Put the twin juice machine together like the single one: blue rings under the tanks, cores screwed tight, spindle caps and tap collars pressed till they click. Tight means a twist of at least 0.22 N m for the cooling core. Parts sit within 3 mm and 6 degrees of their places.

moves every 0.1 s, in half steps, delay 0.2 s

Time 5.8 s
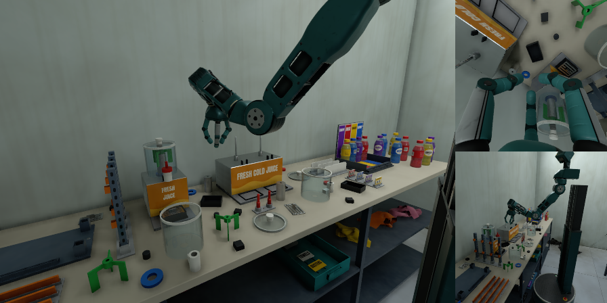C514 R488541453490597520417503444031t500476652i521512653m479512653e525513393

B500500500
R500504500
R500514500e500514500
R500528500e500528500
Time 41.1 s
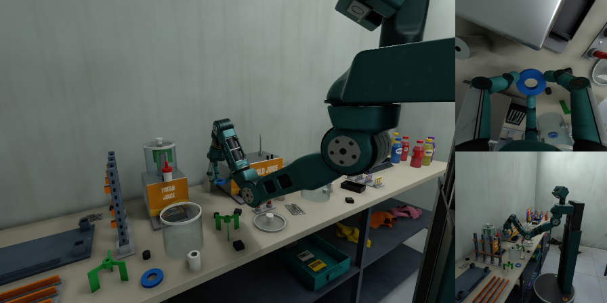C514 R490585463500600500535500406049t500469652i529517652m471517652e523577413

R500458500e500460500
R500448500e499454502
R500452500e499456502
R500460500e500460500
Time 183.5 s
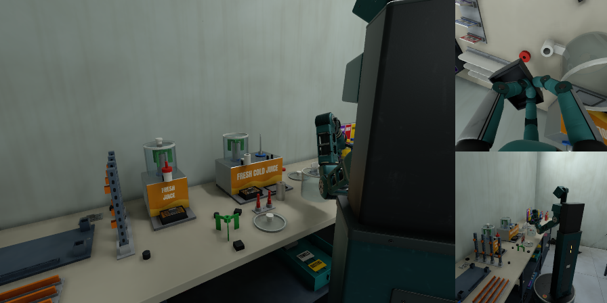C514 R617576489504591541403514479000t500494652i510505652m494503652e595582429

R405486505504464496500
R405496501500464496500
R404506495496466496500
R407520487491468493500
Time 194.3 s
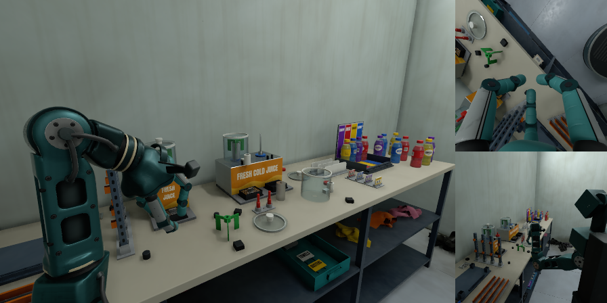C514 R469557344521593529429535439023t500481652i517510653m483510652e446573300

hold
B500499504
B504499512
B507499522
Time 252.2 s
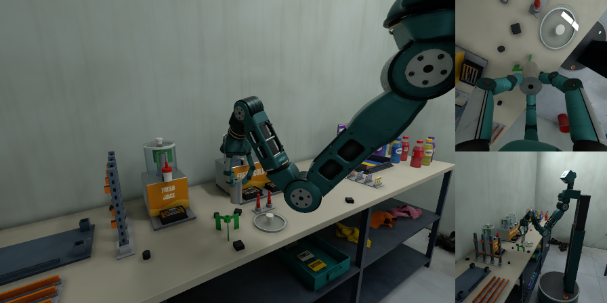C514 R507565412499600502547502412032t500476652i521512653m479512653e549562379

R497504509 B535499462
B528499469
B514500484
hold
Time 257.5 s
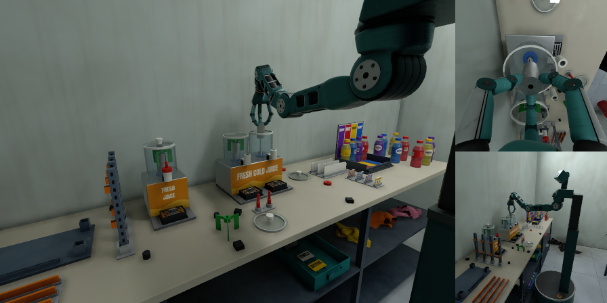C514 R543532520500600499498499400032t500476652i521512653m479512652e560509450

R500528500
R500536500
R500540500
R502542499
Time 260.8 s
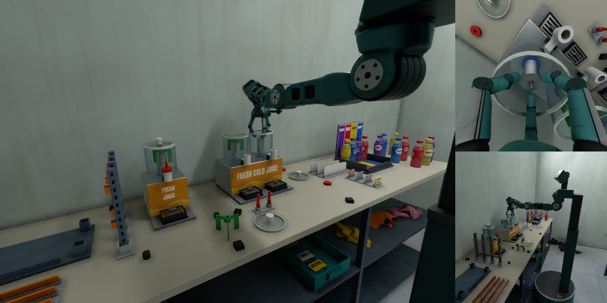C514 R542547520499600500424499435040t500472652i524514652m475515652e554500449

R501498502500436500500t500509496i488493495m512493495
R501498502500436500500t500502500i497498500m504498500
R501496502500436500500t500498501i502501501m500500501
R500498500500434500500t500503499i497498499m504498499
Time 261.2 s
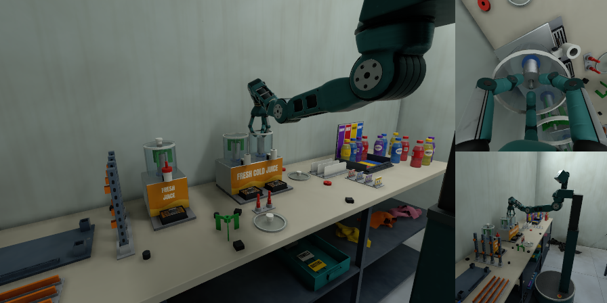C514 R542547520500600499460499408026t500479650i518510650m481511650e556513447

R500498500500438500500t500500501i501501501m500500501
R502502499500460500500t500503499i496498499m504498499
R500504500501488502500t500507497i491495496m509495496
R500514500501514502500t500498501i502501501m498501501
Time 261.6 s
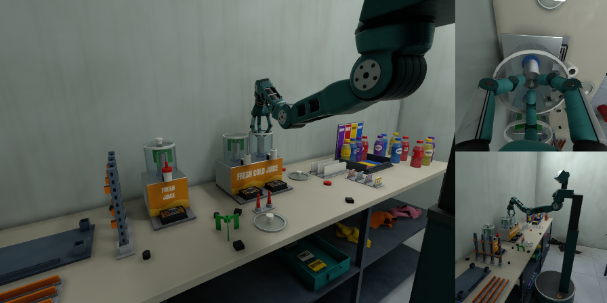C514 R542546520500600500505500400026t500479652i518510651m482511651e561518447

R500522500500534500500
R500518500499562498500
R499516498497588500500i507504503m494503503
R497516500497592500500m493504503
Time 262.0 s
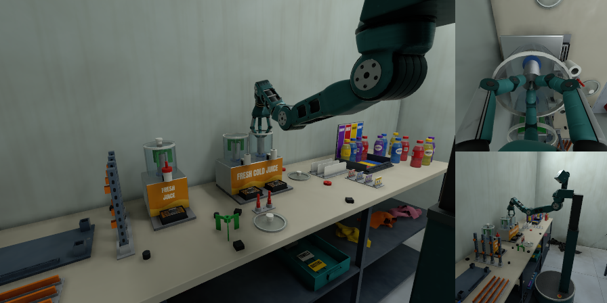C514 R542548520499600501489501401021t500479652i515508650m485509650e560520446

R497516500499584498500i509505504m492504504
R497510500499562498500i510506505m491505505
R498500501499516498500i511506505m490506505
R498492501499468498500i511506505
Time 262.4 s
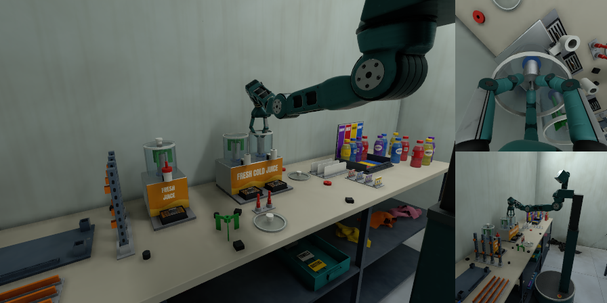C514 R543548520499600501433500426022t500477653i515509650m485509650e555509448

R499496498499430498500i509505503m495503501
R500498497500406500500i499500500m502499499
R502500499500398500500i495497498m504498498
R503504500500420500500
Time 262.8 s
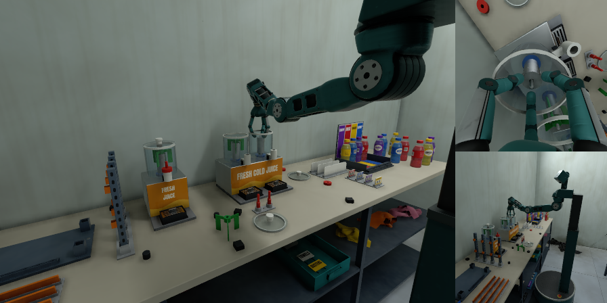C514 R542547520500600499459499409038t500477653i526515655m476514654e556512447

R503516500500476500500
R498520501500532500500
R497514500500572500500
R499512498500592500500m501499500
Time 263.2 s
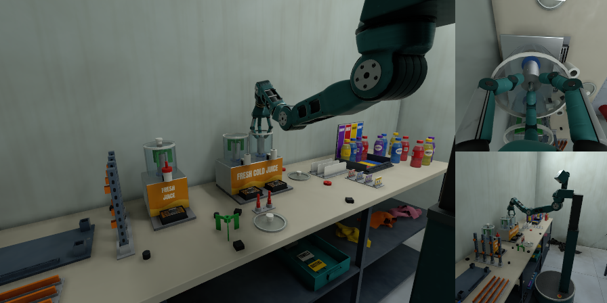C514 R543548520500600500496500400031t500477653i521512653m479512652e561520446

R498510501499590498500i499499499
R498510501499582498500i498499499
R498500501t500501499m502499500
R498488501499496498500
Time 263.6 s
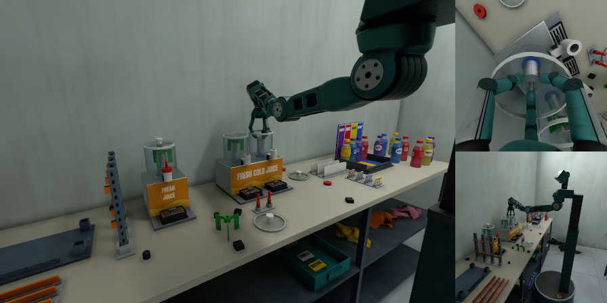C514 R543549520499600500438500421032t500476653i522513653m479512652e556512447

R498486501499450498500t500502499
R500492500500418500500t500501500
R503498498500404500500m499500500
R504502499500400500500t500499500
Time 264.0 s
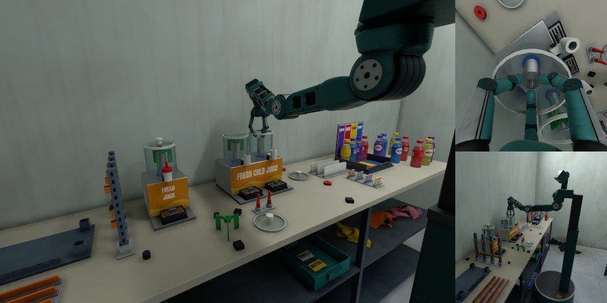C514 R542547520500600499450499414029t500477652i520511652m480511652e555510448

R501510502501440502500i500500501
R501520502501500502500
R500518500500550500500
R499516498497584500500
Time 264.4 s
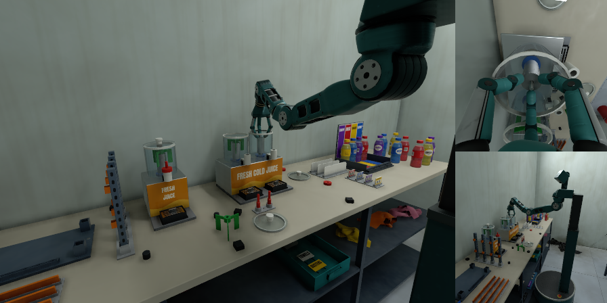C514 R543548520500600500500500400030t500477652i520511652m480512652e561520447

R497514500497594500500i502501500
R496514501499588498500i502501501m501499500
R496510501500570497500i502501501
R497498500500526497500t500501500i500500501m502499500
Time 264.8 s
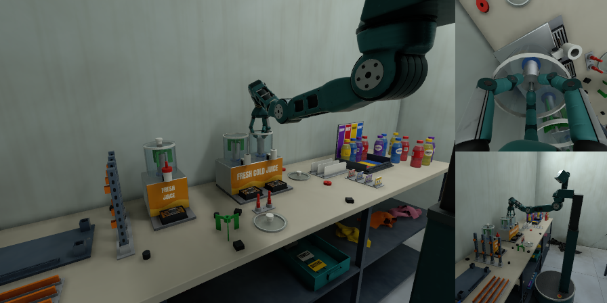C514 R543548520499600500446499416030t500476652i519511651m479512652e557514447

R498490501499478498500t500505498i494497498m506496497
R498490501500436500500
R502494499500410500500t500499501i501501501m498501501
R503500498500402500500i504502502
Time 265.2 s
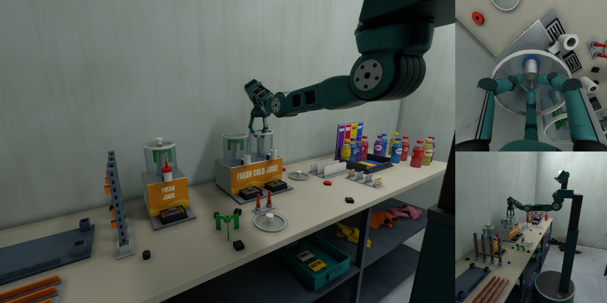C514 R542547520500600499441499419024t500479651i518510651m483510651e555508448

R503502500500408500500
R501502502501444502500
R501500502501482502500
hold
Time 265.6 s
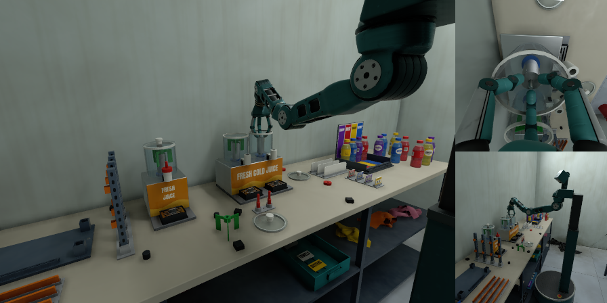C514 R542547520500600500505500400029t500477652i520511652m480511652e560519447

hold
hold
hold
hold
R500502500
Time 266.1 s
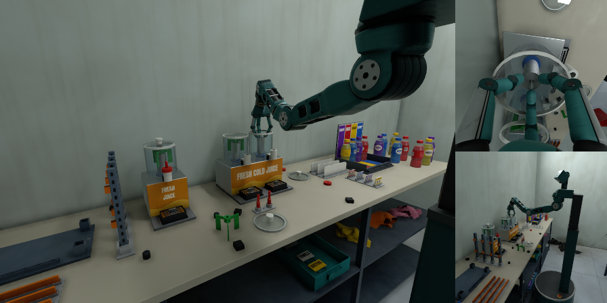C514 R542547520500600500507500400029t500477653i520511652m480512652e562520447

hold
hold
R500502500500502500500
R500510500500516500500
R499518498499536498500
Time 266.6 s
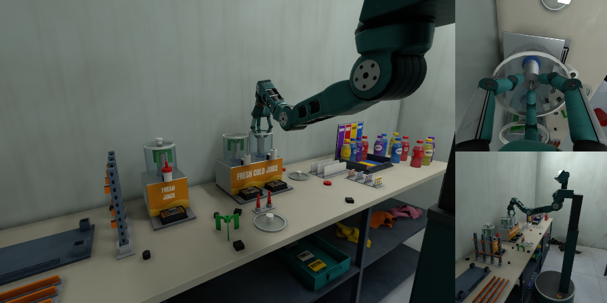C514 R542547520500600500507500400029t500477653i520511652m480512652e562520447

R499516498499566498500
R500516500499588498500
R498514501499590498500
R498514501499584498500
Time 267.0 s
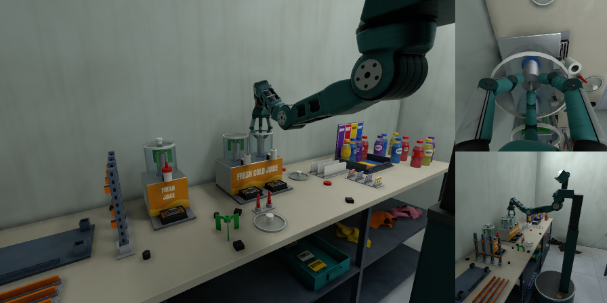C514 R543548520499600500480500402029t500477653i520512652m481511652e559518446

R501508502500558497500m498501502
R501496502500510497500
R500490503499464498500
R498492501497426500500
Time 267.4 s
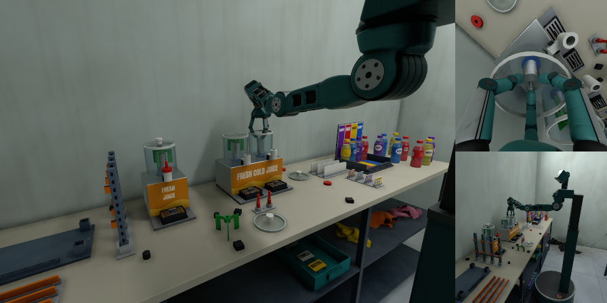C514 R543548520500600501430500429030t500477653i520512652m480511652e554506448

R502496499500404500500m501500500
R503500498500398500500m501499499
R500506500500426500500
R501518502500482500500
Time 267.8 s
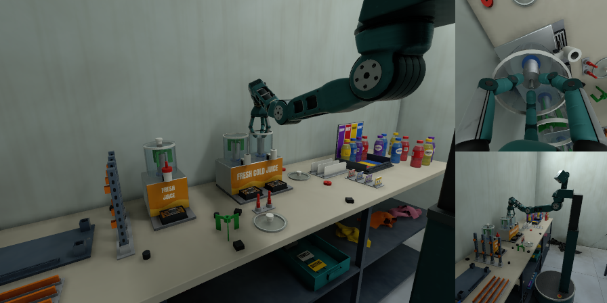C514 R542547520500600500470500405031t500477653i520512652m479512653e558516447

R500520500500536500500
R500514500500576500500
R498514501500592500500
R498514501499590498500
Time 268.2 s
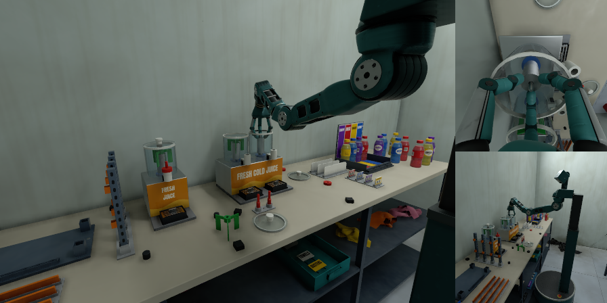C514 R543548520500600500489500401030t500477653i520512652m480512652e560520446

R498512501499580498500m499500501
R501502502499540498500
R500490500499492498500m499501502
R498490501499448498500
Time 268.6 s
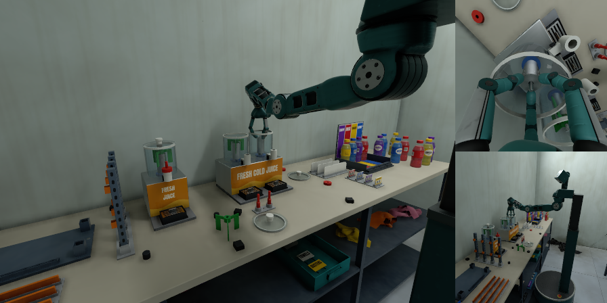C514 R542548520499600500432500427030t500477653i520512652m480511652e555507448

R500494500500416500500
R503498498500402500500m501500499
R504502499502402499500
R501512502
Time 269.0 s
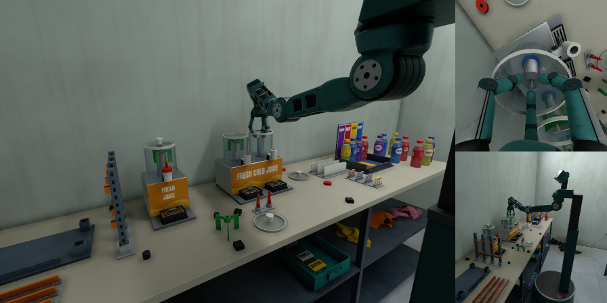C514 R542547520500600499459499409031t500477653i520512652m479512653e557514447

R500520503500504500500
R499518498498554501500
R499514498500586500500
R498514501499594498500
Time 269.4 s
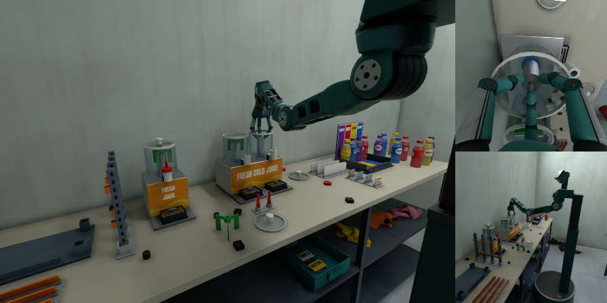C514 R543548520500600500497500400030t500477653i520512652m480511652e560520446

R500514503499588498500m499501502
R501508502499568498500
R501498502499522498500
R500490503499472498500
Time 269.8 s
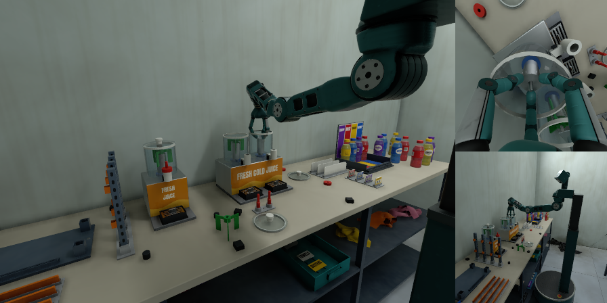C514 R542549520499600500438500421030t500476653i521512653m481511651e555510447

R498490501499432498500
R502494499502410499500
R503500498502400499500m500500499
R502506499500416500500
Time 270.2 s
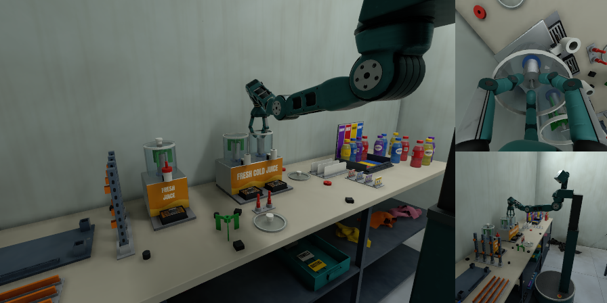C514 R542547520500600499450499414031t500477653i520512653m479512653e556512447

R501516502500470500500
R501520502500526500500
R499514498498568501500
R499514498497590500500m501500501
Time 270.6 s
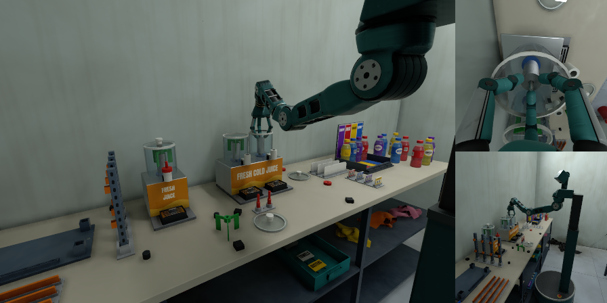C514 R543548520500600500500500400030t500477653i520512652m480512652e561520446

R498512501499592498500
R498512501500586497500
R498504501500550497500
R500492500499500498500
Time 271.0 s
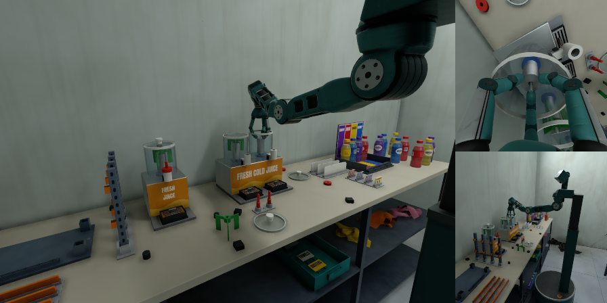C514 R543549520499600500445500416030t500476653i520512652m480512652e556512447

R500488503499454498500m500500501
R501492502500422500500
R502498499500404500500
R503502498500398500500m500500499
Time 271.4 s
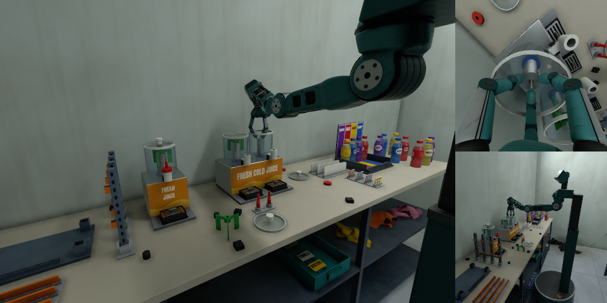C514 R542547520500600500441500419030t500477653i520512653m480512653e555510447

R503502500500424500500
R501502502500466500500
hold
hold
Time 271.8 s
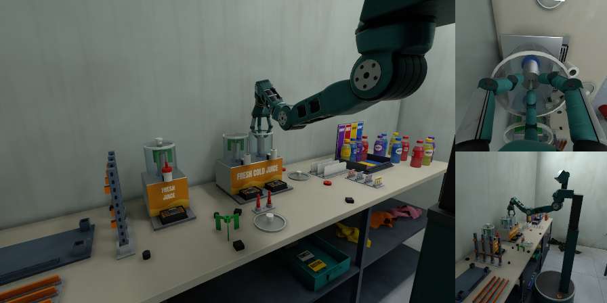C514 R543547520500600500504500400030t500477653i520512652m480511652e561520447

R502502499500504500500
R502510499500518500500
R499520498500536500500
R497516500500566500500
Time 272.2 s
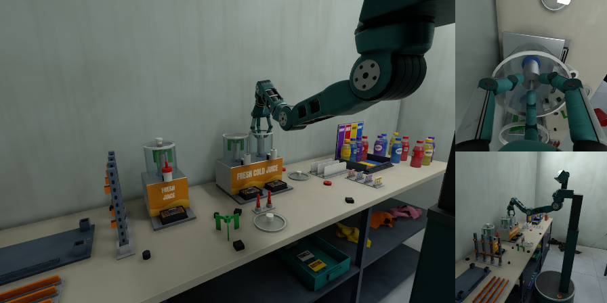C514 R542548520500600500507500400030t500477653i520512652m480512652e561520447

R497514500500590500500
R498514501499592498500m499500501
R498514501499586498500
R498506501499556498500m499501502
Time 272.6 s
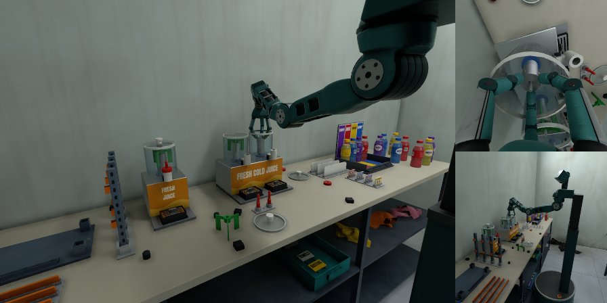C514 R542549520499600501462500408030t500476653i520512652m480511651e557517446

R498494501499506498500
R500488503499458498500
R500492500500422500500
R502498499500404500500
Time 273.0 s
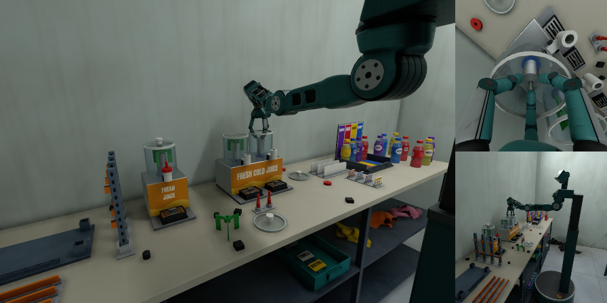C514 R542548520500600500431500428031t500476653i521512653m479512653e554507448

R503502498500398500500m501500499
R501506502500430500500
R501518502500488500500
R500520500500540500500
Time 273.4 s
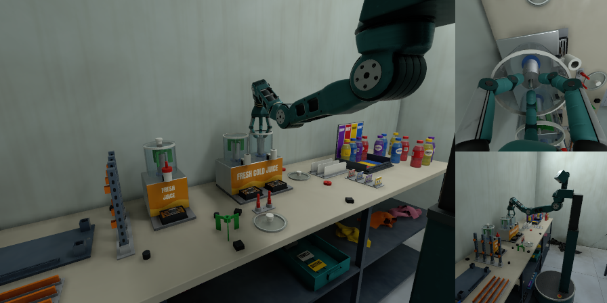C514 R542547520500600500491500400031t500477653i520512653m479512653e560519446

R499516498500578500500
R497514500499594498500
R498512501499592498500
R500510503499578498500m499500501
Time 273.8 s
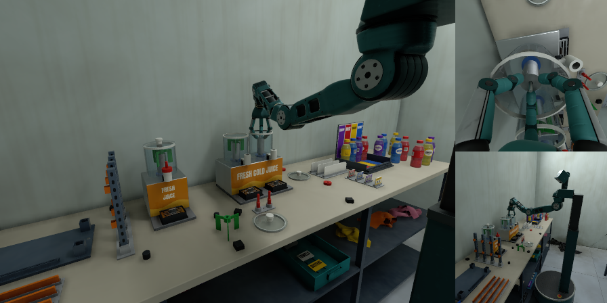C514 R542549520500600501472500404030t500476653i520512652m480511652e558518446

R501500502499532498500
R500490500499482498500m499501502
R500490500500440500500t500502499
R500494500500412500500t500501499
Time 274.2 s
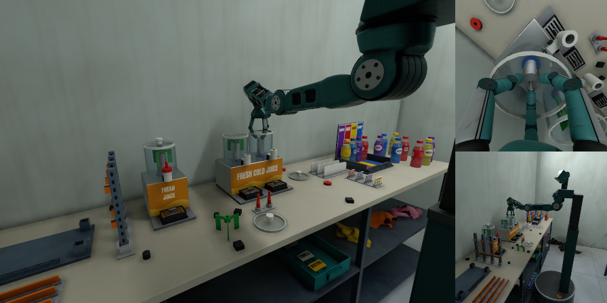C514 R542549520500600500430500429031t500476653i521512653m480512652e554506448

R503500498500400500500m501500499
R503502500502408499500t500499500
R503512500502458499500
R501520502500516500500
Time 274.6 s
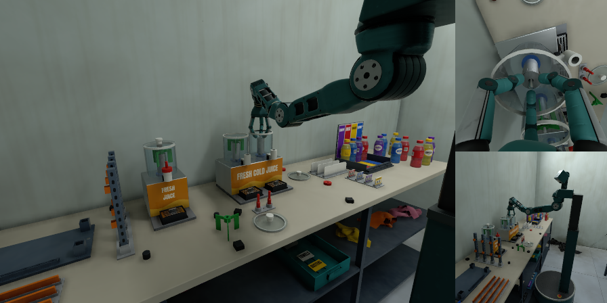C514 R542547520500600500481500402030t500477652i520512653m479512653e559518446

R497516500498562501500
R500514500497590500500
R500514503499594498500m499501502
R500514503499588498500m498501502
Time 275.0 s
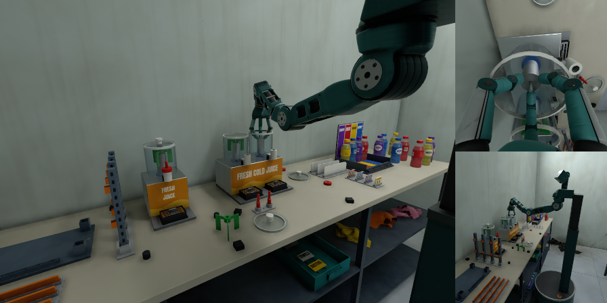C514 R542549520500600500480500402030t500476652i520512653m481511651e559519446

R501506502500558497500t500501501
R501494502500508497500
R501490502499460498500m497501502
R500492500499424498500m499500501
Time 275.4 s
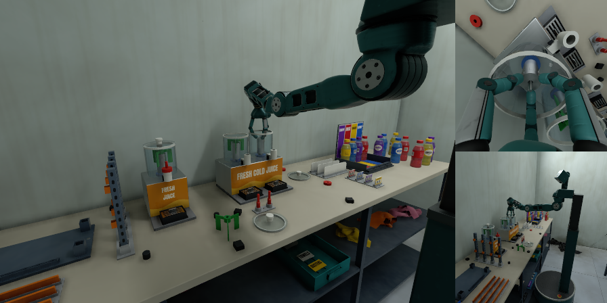C514 R542549520499600501430500429030t500476652i521512653m481511652e554507448

R502496499499404498500m500500499
R503500498500398500500
R503508500500430500500
R502518503500488500500
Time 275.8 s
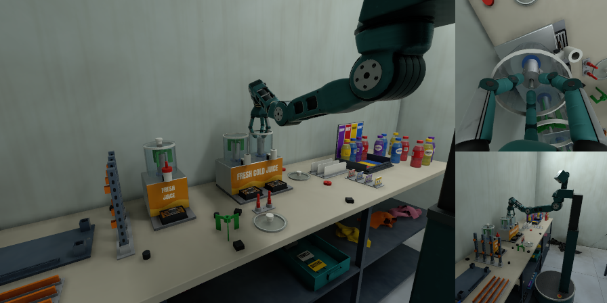C514 R542547520500600500472500404031t500477653i520512653m479512653e558517447

R498520501500542500500
R499514498500578500500t500500499
R499514498500592500500m500500501
R498514501499592498500
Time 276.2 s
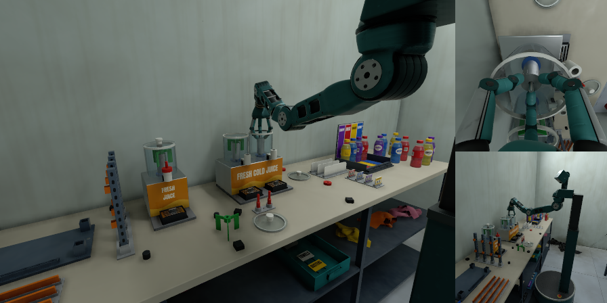C514 R542549520500600500487500401030t500477653i520512652m480512651e560520446

R500510503499578498500m500500502
R501498502499534498500
R501488502499482498500
R501490502499440498500m499500501
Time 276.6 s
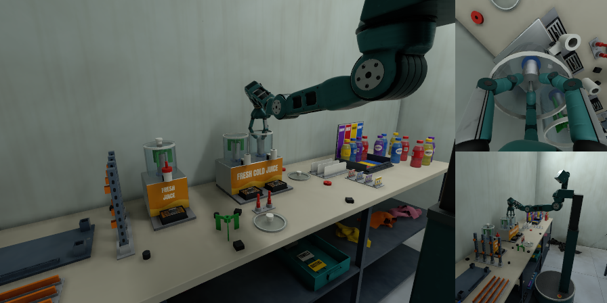C514 R542549520499600501431500427031t500476652i521512653m480511651e554508448

R502494499500412500500
R502500496500400500500m500500499
R502502499502404499500
R501502502502442499500
